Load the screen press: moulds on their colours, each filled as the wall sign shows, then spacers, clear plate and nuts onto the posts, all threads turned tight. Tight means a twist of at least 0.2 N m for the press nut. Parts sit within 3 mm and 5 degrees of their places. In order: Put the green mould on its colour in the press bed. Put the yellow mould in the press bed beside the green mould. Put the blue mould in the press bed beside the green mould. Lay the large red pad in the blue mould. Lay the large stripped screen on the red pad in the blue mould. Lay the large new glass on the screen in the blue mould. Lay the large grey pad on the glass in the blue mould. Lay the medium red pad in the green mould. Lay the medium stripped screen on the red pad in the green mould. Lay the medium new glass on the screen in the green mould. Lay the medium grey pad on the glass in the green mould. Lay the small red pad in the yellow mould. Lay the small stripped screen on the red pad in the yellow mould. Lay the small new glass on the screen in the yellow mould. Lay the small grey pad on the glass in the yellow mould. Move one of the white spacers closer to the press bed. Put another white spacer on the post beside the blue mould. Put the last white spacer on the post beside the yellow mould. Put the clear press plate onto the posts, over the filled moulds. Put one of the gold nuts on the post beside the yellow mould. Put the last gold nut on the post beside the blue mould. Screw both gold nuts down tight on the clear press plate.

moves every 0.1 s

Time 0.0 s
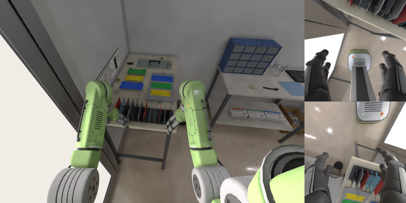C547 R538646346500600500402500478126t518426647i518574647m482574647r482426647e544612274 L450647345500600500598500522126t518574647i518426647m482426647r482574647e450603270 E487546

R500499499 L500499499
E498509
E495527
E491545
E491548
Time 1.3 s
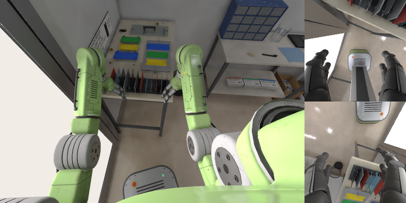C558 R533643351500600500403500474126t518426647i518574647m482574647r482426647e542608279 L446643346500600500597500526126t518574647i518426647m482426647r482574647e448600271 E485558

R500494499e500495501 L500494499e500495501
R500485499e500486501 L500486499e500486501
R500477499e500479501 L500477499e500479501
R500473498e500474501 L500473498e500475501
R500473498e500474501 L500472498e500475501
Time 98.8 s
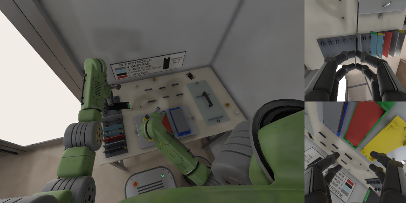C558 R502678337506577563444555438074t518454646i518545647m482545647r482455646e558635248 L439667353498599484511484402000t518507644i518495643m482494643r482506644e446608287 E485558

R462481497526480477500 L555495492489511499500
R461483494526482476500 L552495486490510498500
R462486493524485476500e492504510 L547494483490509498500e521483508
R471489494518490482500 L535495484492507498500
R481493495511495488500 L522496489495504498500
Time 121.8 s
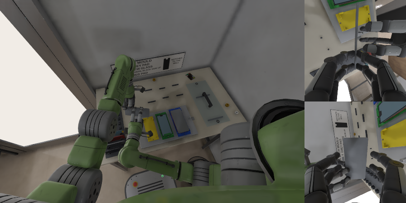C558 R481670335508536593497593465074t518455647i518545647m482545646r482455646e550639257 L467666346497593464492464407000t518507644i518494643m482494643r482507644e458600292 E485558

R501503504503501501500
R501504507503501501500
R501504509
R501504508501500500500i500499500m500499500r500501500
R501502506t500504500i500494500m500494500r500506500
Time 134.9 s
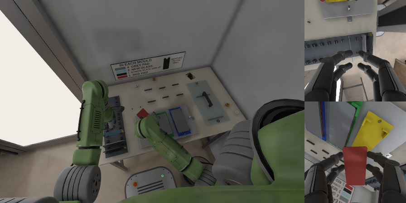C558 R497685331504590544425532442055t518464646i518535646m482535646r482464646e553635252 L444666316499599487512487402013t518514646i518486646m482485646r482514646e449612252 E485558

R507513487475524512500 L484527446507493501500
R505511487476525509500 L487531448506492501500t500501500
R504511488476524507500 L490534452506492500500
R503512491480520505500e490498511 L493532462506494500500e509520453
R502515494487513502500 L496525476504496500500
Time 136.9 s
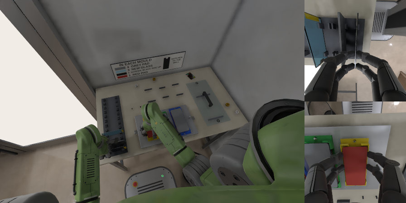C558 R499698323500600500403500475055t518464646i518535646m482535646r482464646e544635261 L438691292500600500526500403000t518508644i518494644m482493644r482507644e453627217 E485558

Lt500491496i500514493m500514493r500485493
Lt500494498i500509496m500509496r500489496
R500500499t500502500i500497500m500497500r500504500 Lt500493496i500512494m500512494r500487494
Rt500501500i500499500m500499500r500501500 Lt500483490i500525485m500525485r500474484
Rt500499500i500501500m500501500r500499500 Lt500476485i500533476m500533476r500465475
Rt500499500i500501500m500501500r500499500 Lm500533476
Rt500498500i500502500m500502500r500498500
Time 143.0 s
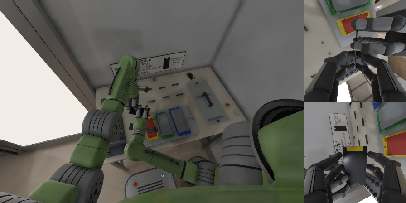C558 R488670341509537593496593463061t518461646i518539646m482539646r482461647e553636255 L473665345497593464492464407000t518507644i518495643m482494643r482506643e461601292 E485558

Rt500503500i500497500m500497500r500503500
Rt500505500i500495500m500495500r500505500
Rt500505500i500495500m500495500r500505500
Rt500505500i500499500m500495500r500504500
Rt500503499i500495499r500505499
Ri500494499m500495499r500505499
hold
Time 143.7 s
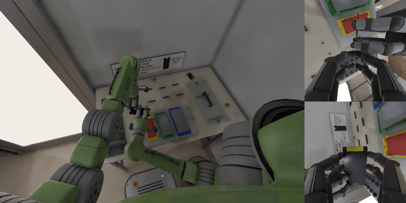C558 R488670341509537593496593463054t518465646i518536646m482536646r482465646e553636255 L473665345497593464492464407000t518507644i518495643m482494643r482506643e461601292 E485558

hold
Rt500501500i500497500m500498500r500502500
Rt500501500i500501500m500500501r500501500
Rt500499500m500501500r500499500
Rt500498500i500502500m500502500r500498500
Rt500497500i500502500m500502500r500497500
Ri500502500m500502500
Ri500502500r500498500
hold
Rr500499500
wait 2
R500499498
Rt500505500i500495500m500495500r500505500
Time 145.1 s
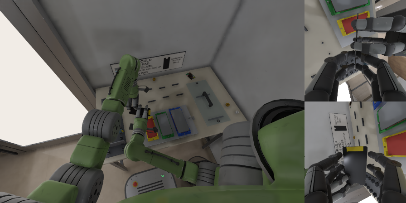C558 R488670340509537593496593463062t518461646i518539646m482539647r482461647e553636255 L473665345497593464492464407000t518507644i518495643m482494643r482506643e461601292 E485558

hold
Rt500505500i500495500m500495500r500505500
Rt500501500i500498500m500498500r500502500
Rt500503500i500495499m500494499r500505499
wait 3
Ri500496500 Lt500488494i500519490m500518490r500481490
Lt500501500i500501500m500501500r500499500
Li500499500m500499500r500501500
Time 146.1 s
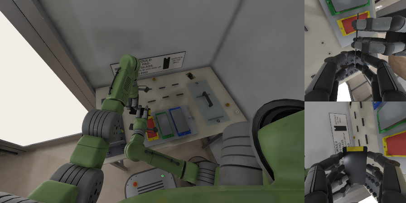C558 R488670340509537593496593463055t518465647i518536646m482536647r482465646e553636255 L473665346497593464492464407000t518508644i518494644m482493644r482507644e461601292 E485558

Lt500501500i500499500m500499500r500501500
R500499499501500500500 Lt500501499i500499499m500499499r500501499
hold
L500497500t500505500i500494500m500495500r500505500
L500493501t500507502i500491502m500492502r500509502
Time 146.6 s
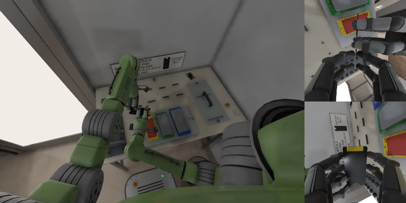C558 R488670340509536593496593464055t518465647i518536647m482536647r482465646e553636255 L473664346497593464492464407007t518512644i518490644m482489644r482511644e461601292 E485558

R500501498498501502500 L497486503t500507502i500491502m500491502
R502502498496502504500 L493479506501499500500t500505502i500494502m500494502r500506502
R505505497491504509500 L483480503503497501500t500502501i500498501r500502501
R508509494485508516500 L469488495506495502500t500493498i500510497m500510497r500489497
R510512491481512521500 L458499483508493502500t500499501i500500501m500500501r500499501
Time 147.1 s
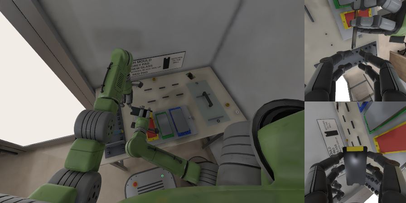C558 R490674338509553584476583450055t518465647i518536647m482536647r482465646e554636254 L463657346497595470497470405011t518514645i518487645m482487644r482513645e457597289 E485558

R511513489478515523500 L453508473509492501500t500497499i500504499m500504499r500495499e478519458
R510514487477517522500e499498495 L455515466509492501500t500486495i500519492m500519492r500481492e481520452
R510515486476519521500 L459520463509491501500t500497499i500503499m500503499r500496499e485523449
R510515487476521519500 L464526461508491501500t500492497i500511496m500511496r500488495
R509513487476522516500 L468529461508491501500t500507503i500490504m500492504r500509503
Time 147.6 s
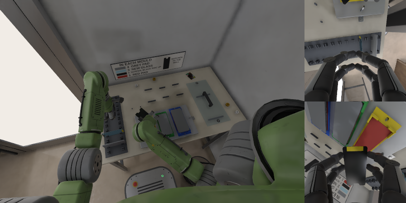C558 R496683332506586552431541440055t518465647i518536647m482536647r482465646e554635252 L442667330500599487513487402000t518508644i518495643m482493643r482506643e448610264 E485558

R508513487475523514500 L472534462508491501500
R507512487475524512500 L477538466508491501500
R505511488476524510500 L484534474507493501500
R504510489477524507500 L491526484505495500500
R503512492481520504500 L496515493503497500500m500499500
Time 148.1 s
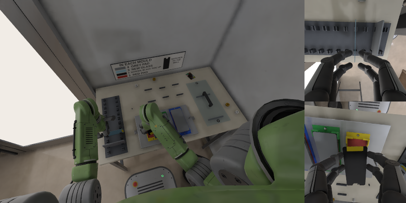C558 R499690325501600509406504467055t518465647i518536647m482536647r482465646e546635258 L432683317500600499526499403013t518515647i518485646m482486647r482515646e448623242 E485558

R502515495488512502500 L498506498
R502516497494506501500 L500501499
R501512498
R500506498
R500502499500500500500
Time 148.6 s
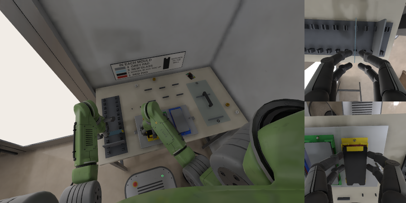C558 R499696323500600500403500475055t518465647i518536647m482536647r482465646e544636260 L432684316500600500526500404014t518515647i518485646m482485647r482515646e448624241 E485558

hold
hold
hold
hold
hold
L501499499
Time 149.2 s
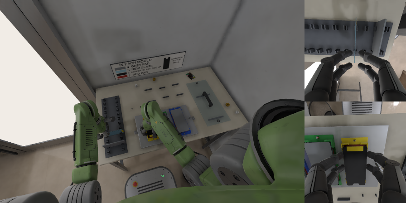C558 R499696323500600500403500475055t518465647i518536647m482536647r482465646e544636261 L432684316500600500526500404014t518515647i518485646m482485647r482515646e448624241 E485558

hold
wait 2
R501500499 L500502500
R501501499 L500505500
R501502499 L500509500500501500500
R500503499 L501511500t500497500i500502500m500503500r500499500
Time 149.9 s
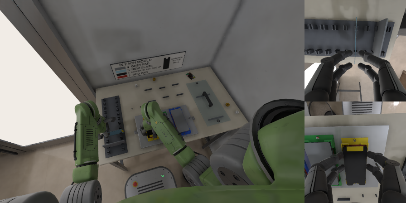C558 R499696323500600500403500475055t518465647i518536647m482536647r482465646e544636261 L432686317500600499526499403014t518515647i518485646m482485647r482515646e448624241 E485558

R500504499 L501512499t500496499i500504499m500505498r500496499
R501504499 L500512499t500487494i500518492m500519491r500482492
R501503499 L500508499t500499500i500501500m500501500r500500501
L500504499t500493497i500510496m500510496r500491496
L501503498t500490495i500514493m500515493r500486493
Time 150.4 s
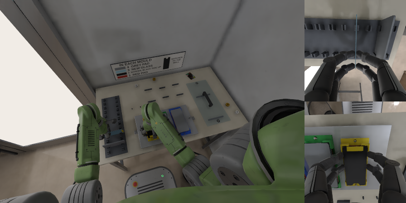C558 R499698323500600500403500475055t518465647i518536647m482536647r482465646e544636261 L432691317500600499525499403000t518508645i518493644m482493644r482508644e448626242 E485558

R500500499 Lt500491496i500513494m500513494r500487494
Lt500494498i500507497m500508497r500492497
Ri500496500m500497500r500503500 Lt500492497i500510495m500511495r500489495
Rt500501500i500499500m500499500r500501500 Lt500483491i500523486m500524486r500476486
Rt500499500i500501500m500501500r500499500 Lt500476485i500532477m500533476r500467477
Rt500498500i500501500m500501500r500499500 Lt500476484i500533476r500467476
Rt500498500i500502500m500502500r500498500 Li500532477m500533476r500467477
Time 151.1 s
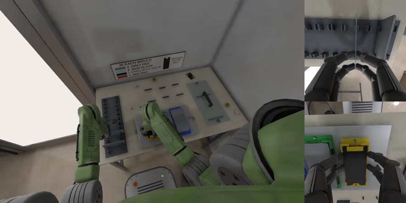C558 R499698323500600500403500475057t518464647i518537647m482537647r482464647e544636261 L432692317500600500525499403000t518506644i518495643m482495643r482506643e448626242 E485558

Rt500497500i500503500m500503500r500497500
hold
hold
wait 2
R500496499 L500497500
R500491500501499500500 L500493499
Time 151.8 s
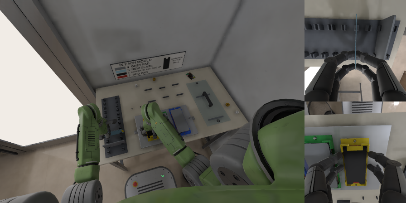C558 R499698323500600500403500475062t518461647i518539647m482539647r482461646e544636261 L432692317500600499525499403000t518506644i518495643m482495643r482506643e448626242 E485558

R500486501506494499500 L500483499
R499483502512487498500t500498500i500502500m500502500r500497500 L501472500
R498483505519480495500 L504463506498502501500
R497484507524475493500r500498500 L508461514496504501500
R495483508526473490500 L516466528493506500500
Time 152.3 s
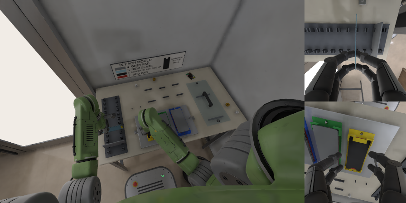C558 R498690327503597526414516452066t518459647i518541647m482541647r482459646e549635255 L434677320499600497523498403000t518506644i518495643m482495643r482506643e447621246 E485558

R494480509527473487500 L525474540491508500500
R493479509527475484500 L532482546490510500500
R492478509527476481500 L537488546489510499500
R489476508527478479500 L542492541489510498500
R487475506526480477500 L547493534490510498500
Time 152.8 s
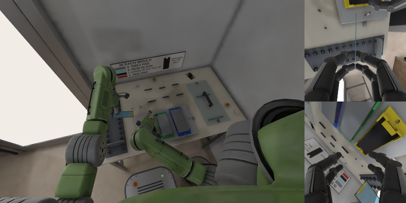C558 R494678332507571570454565440066t518459647i518541647m482541647r482459646e557635252 L451668341498598478506478403000t518506644i518495643m482495643r482506643e450608278 E485558

R485477505525483476500 L550493521491509498500
R485481504524485476500 L549493509492509498500e523477532
R488487502518490481500 L538495499494507498500
R491492501512494488500 L525496495496504498500
R495497500506497494500 L511499495
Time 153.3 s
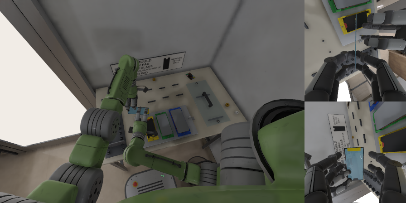C558 R487669335508538592495593462066t518459647i518541647m482541647r482459646e555636255 L472666346496593464492464407000t518506644i518495643m482495643r482506643e460599292 E485558

hold
hold
hold
hold
L500499499
hold
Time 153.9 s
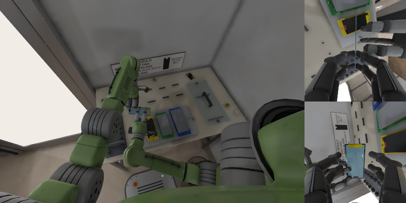C558 R487669336508536593497593464066t518459647i518541647m482541647r482459646e555637255 L473666346497593464492464407000t518506644i518495643m482495643r482506643e461599293 E485558

R501500500
R501500502499500501500
R501501505498500501500
R501502508498500501500
R501503509
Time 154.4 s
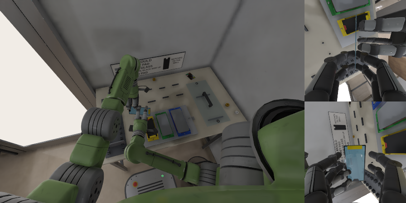C558 R487670339507539592496592462066t518459647i518541647m482541647r482459646e555637255 L473666346497593464492464407000t518506644i518495643m482495643r482506643e461599293 E485558

R501503509i500499500m500499500r500501500
R501503506t500504500i500494500m500494500r500506500
R500501503t500502500i500498500m500498500r500502500 Lt500477485m500533475r500468478
Rt500504500i500495500m500495500r500505500
Rt500499500i500502500m500501500r500499500
Rt500502500i500497500m500497500r500503500
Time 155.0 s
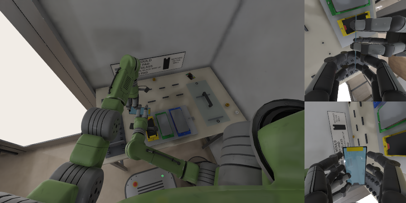C558 R487671341507539592496592462059t518462647i518537647m482537647r482463647e554637255 L473666346497593464492464407000t518506644i518495643m482495643r482506643e461599293 E485558

R500500499t500505500i500495500m500495500r500505500
Ri500495500
Rt500501500i500499500m500499500r500501500
Rt500503499i500494499m500494499r500506499
hold
hold
Ri500495499m500495499
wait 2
Lt500488494i500518490m500519490r500482491
Lt500499500i500501500m500501500r500499500
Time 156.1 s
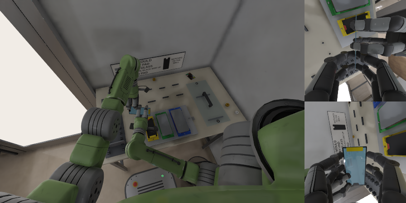C558 R487671341507539592496592462054t518464646i518535646m482535646r482465647e554637255 L473666346497593464492464407000t518506644i518495643m482495643r482506643e461599293 E485558

Lt500501500i500499500m500499500r500501500
Lt500501499m500499499r500501499
Lt500501499i500499499m500499499r500501499
hold
L500497500t500505500i500495500m500494500r500505500
L500493501t500507502i500492502m500492502r500507502
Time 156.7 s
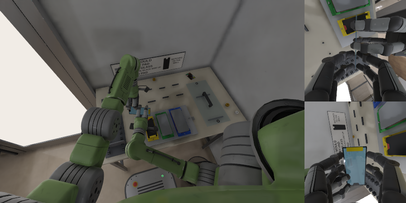C558 R487671341507539592496592462054t518464646i518535646m482535646r482465646e554637255 L473665346497593464492464407005t518511644i518490643m482490643r482511644e461599293 E485558

R501500498498500502500 L498486503t500507502i500492502m500491502r500507502
R502501497496502504500 L494480505501499501500t500505502i500494503m500494503r500505503
R505505496491505509500 L484479503502498501500t500501501i500497502m500498502r500502502e492494498
R508509494485509516500e501500499 L469485495505496501500t500492498i500510497m500511497r500489497e485502486
R510512491480512521500 L460494483506494501500t500499500i500501500m500501500r500498500e480511471
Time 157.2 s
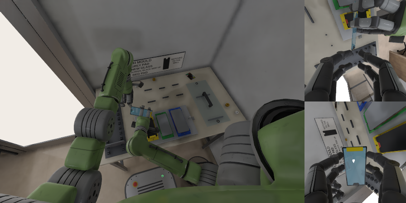C558 R490675339507555583476582448054t518464646i518535646m482535646r482465646e554637253 L464657346497595469497469405009t518513645i518488645m482488645r482512645e457596290 E485558

R511513488478515522500e502498496 L457503471507493501500t500494498i500510497m500510497r500490497e480518458
R511513486477518521500e499500497 L460510461508493502500t500503502i500497502m500496502r500504502e483521449
R510515485476520520500 L466515454508493502500t500502501e487523443
R509514486476521518500 L472518452507493501500m500495502
R509514486476522516500 L476522451507493501500
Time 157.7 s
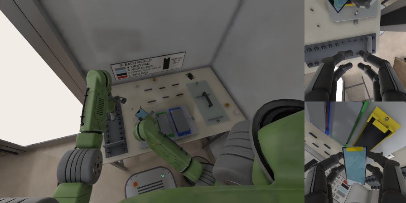C558 R496683332504586550432539438054t518464646i518535646m482535646r482465646e554636252 L446664326499599484510484402013t518515646i518486646m482486647r482515647e449607263 E485558

R508513486476524513500 L479525451507492501500
R507512487476525511500 L482528452507492501500
R506512488476525509500 L485531455507493501500
R505511489477524507500 L488534459507493500500
R503512492481519504500 L492531468505494500500
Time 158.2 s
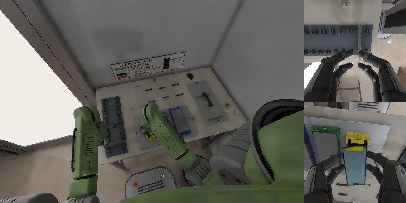C558 R499690325500600508406503467054t518464646i518535646m482535646r482465646e546636258 L437680304500600497523497403013t518515646i518486647m482485647r482515647e450620232 E485558

R502515495488512502500 L496524481504496500500
R502516497494507500500 L499514491502498500500
R501513498 L500506496
R501507500
R501503499
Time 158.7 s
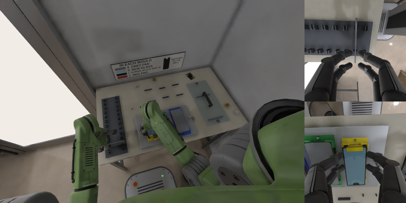C558 R499697323500600500403500475054t518464646i518535646m482535646r482465646e544637261 L436685300500600500526500403013t518515646i518486647m482485647r482515647e451623224 E485558

hold
hold
hold
R500500499500500501500 L500502500
R500501499 L500505500
R500502499499500501500 L500509499
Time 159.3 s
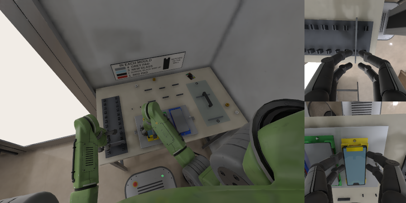C558 R499697323499600500403499475054t518464646i518535646m482535646r482465646e544637260 L436686300500600500526500403013t518515646i518486647m482485647r482515647e451624225 E485558

R500503500 L501512498t500498500i500502500m500503500r500497500
R501504500 L501513498t500497499i500506498m500506498r500493498
R500503499 L500511499t500488495i500518492m500519492r500481492
R500502499 L500508500t500498500i500503499m500504499r500496499
R500502499 L500505499t500493497i500511495m500512495r500488494
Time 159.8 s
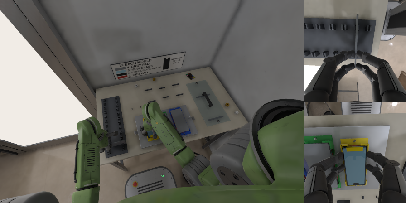C558 R499699323499600499403499475054t518464646i518535646m482535646r482465646e544638261 L436691300500600500526500403001t518509645i518493644m482493644r482508645e451626225 E485558

Lt500493497r500487494
Lt500494497i500509496m500510495r500488494
Rt500502500i500497500m500496500r500504500 Lt500492497i500512495m500513494r500485494
Rt500501500i500499500m500499500r500501500 Lt500483491i500524486m500525485r500473484
Rt500499500i500501500m500501500r500499500 Lt500475485i500534476m500535475r500463474
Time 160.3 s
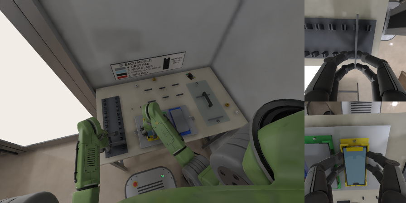C558 R499699323499600499403499475055t518464646i518535646m482536647r482464647e544638261 L436692300500600500526500403000t518508644i518494643m482493644r482507644e451626225 E485558

Rt500499500i500501500m500501500r500499500 Lt500475484m500536474r500463473
Rt500498500i500502500m500502500r500498500 Li500534476
Rt500497500i500503500m500503500r500498500 Lr500464474
Rm500502500r500498500
hold
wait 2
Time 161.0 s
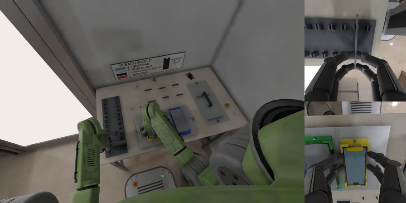C558 R499699323499600499403499475062t518460646i518539646m482539647r482462647e544638261 L436692300500600500526500403000t518507644i518494643m482494644r482507644e451626225 E485558

R500496500 L500498499
R500492500501499500500t500498500i500502500m500503500r500497500 L501494500
R500486501506494499500 L502484507499502500500
R499483503512488498500i500502500 L503476515497504500500
R498483505519481495500 L506471532495505501500
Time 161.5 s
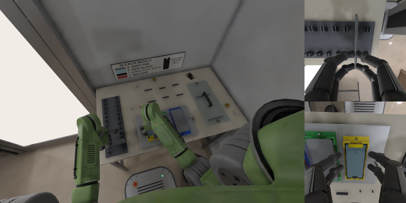C558 R499694324500600508406503467065t518459646i518540646m482541647r482459647e545637258 L437687303500600497523498403000t518507644i518494644m482494644r482507644e450624229 E485558

R497484507525475492500 L510472546493507501500
R495483509527473489500 L514475554492508500500
R494481509527473487500 L518479557491508499500
R493479508527474484500 L522482557491508499500
R492477508527476482500e516491498 L526484554492508499500e502487541
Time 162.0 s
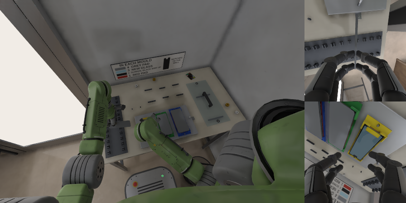C558 R496684330505584554435544438066t518458646i518541646m482541647r482459647e555637251 L445675330498598482510482402000t518507644i518494644m482494644r482507644e449615264 E485558

R489476507527478479500 L534484548492508499500
R487475506527480477500 L541484541491508499500
R485478506526483475500 L547484526492508498500
R485481505523486476500 L548487511493507498500
R488487502518490481500 L538491499495505498500
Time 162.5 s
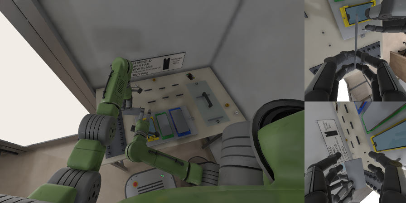C558 R489672334509547588484588455066t518458646i518541646m482541647r482459647e556636254 L466668347496594467495466406000t518507644i518494644m482494644r482507644e458604291 E485558

R492492500512494488500 L524493494497503498500
R495496499506497494500 L511497494499502499500
hold
L499500499
hold
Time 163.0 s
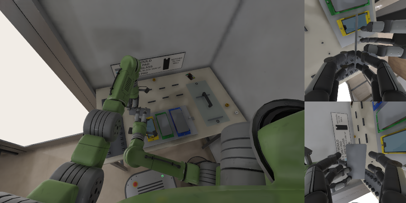C558 R487669335508536593497593464066t518458646i518541646m482541647r482459647e555637256 L473667346496593464492464407000t518507644i518494644m482494644r482507644e461602293 E485558

hold
L500499499
hold
R500500500
R500501502499500500500
